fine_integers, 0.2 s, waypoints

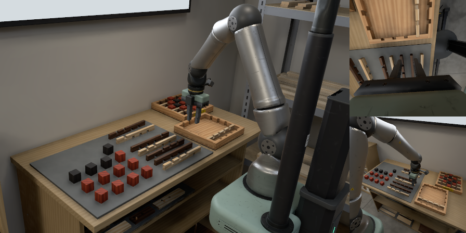R 477 -139 933, 0 -1 -100, -100 -1 0, 32. Camera -338 930 1530, 60 -69 -40, -74 -67 6
47731,-13925,93260,22299,-22056,55,3188

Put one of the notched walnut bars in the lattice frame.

48996,-8584,93012,22321,-22060,20,3188
